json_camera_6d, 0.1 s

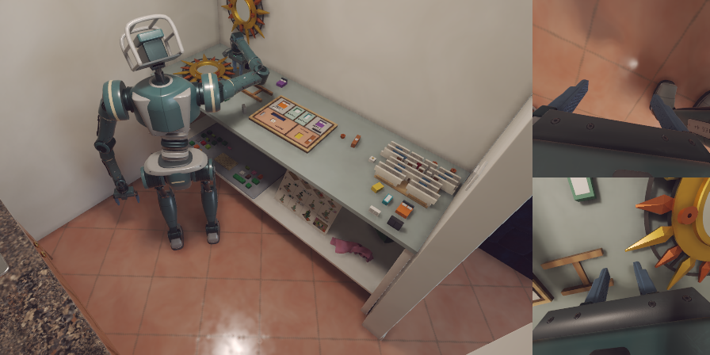R -174 -655 2003, -5 65 76, -73 -54 42, 43. L -878 155 2078, -5 66 75, 98 -12 17, 110. Base. Camera 1996, 4 -66 -75
{"right": {"position": [-0.174, -0.655, 2.003], "rotation": [-0.680, 0.536, -0.501, -0.732, -0.541, 0.415], "gripper": 0.043}, "left": {"position": [-0.878, 0.155, 2.078], "rotation": [-0.200, -0.738, 0.644, 0.978, -0.118, 0.170], "gripper": 0.110}, "base": [0.000, 0.000, 0.000]}

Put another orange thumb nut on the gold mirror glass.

{"right": {"position": [-0.115, -0.638, 1.991], "rotation": [-0.413, 0.680, -0.606, -0.910, -0.337, 0.242], "gripper": 0.043}, "left": {"position": [-0.878, 0.156, 2.078], "rotation": [-0.200, -0.738, 0.644, 0.978, -0.118, 0.170], "gripper": 0.110}, "base": [0.000, 0.000, 0.000]}
